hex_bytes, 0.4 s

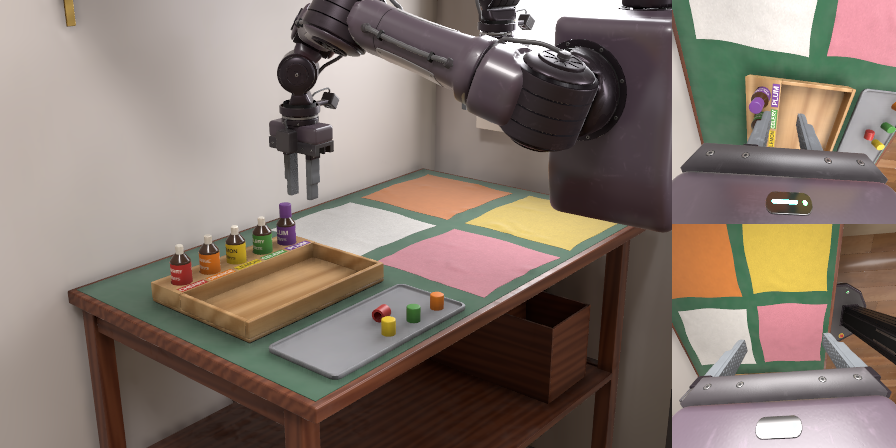R 282 336 1608, 0 100 0, 75 0 -66, 110. L -70 453 1495, 0 100 0, 75 1 -66, 36. Base. Camera 598, -1 33 95, 100 3 0

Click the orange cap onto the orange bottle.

7F88037FD8008008000007EAC108AA800800800ABB800800800
